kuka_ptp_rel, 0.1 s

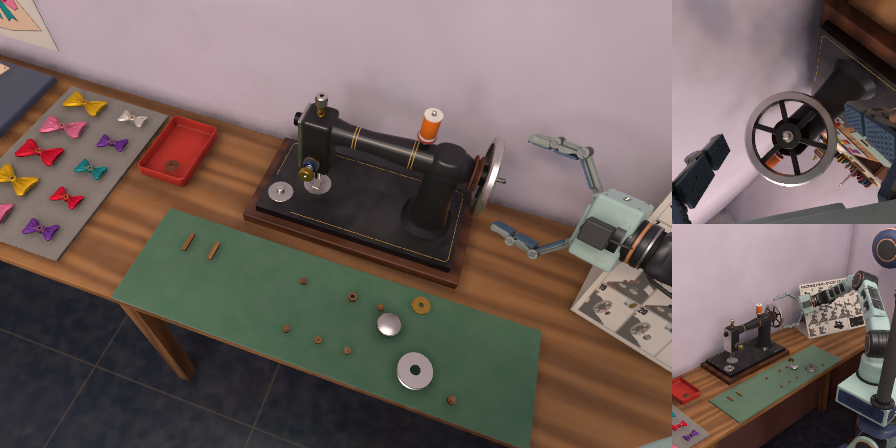R joints 47 65 22 67 57 75 -9, 670 -128 185, 47 85 -26, -50 2 -86, 138. Torso joints 378. Base. Camera 143 31 750, 53 12 -84, 30 -95 6

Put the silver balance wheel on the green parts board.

PTP_REL {A1 -0.02, A2 -0.13, A3 0.07, A4 0.36, A5 0.08, A6 -0.21, A7 -0.17}
